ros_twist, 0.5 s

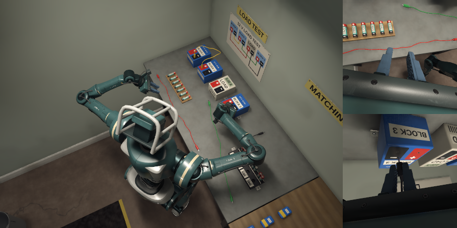R 564 -168 130, 72 -1 -69, 0 100 -2, 13. L 378 256 224, 43 -51 -74, -76 -65 0, 30. Base. Camera -229 -429 1471, 36 35 -87, 59 -81 -9

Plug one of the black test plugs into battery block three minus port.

right_twist: {linear: {x: 0.000, y: -0.001, z: -0.027}, angular: {x: 0.00, y: 0.00, z: 0.00}}
right_gripper: {position: 0.000}
left_twist: {linear: {x: 0.000, y: 0.000, z: 0.000}, angular: {x: 0.00, y: 0.00, z: 0.00}}
left_gripper: {position: 0.030}
cmd_vel: {linear: {x: 0.000, y: 0.000}, angular: {z: 0.000}}
